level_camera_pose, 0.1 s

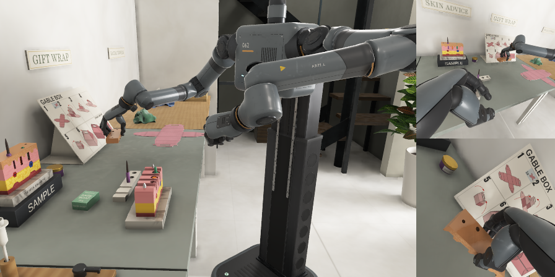R -410 376 1253, -4 97 24, -99 -1 -15, 44, tips 17 15 124, 26 76 125, 6 76 125, -15 72 121. L 40 247 791, 12 70 71, 99 0 -16, 7, tips 17 -30 124, 25 -63 125, 6 -43 75, -13 -40 66. Base. Camera 471, 0 30 95, 100 -1 0
R398594563496597524401499485044t500500500i500500500m500500500r500500500 L510562448512570571599500484007t500500500i500500500m500500500r500500500 B500500500

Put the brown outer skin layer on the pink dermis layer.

R403586553491597522407500463030t502527494i499484497m500490498r500497499 Lt499500499
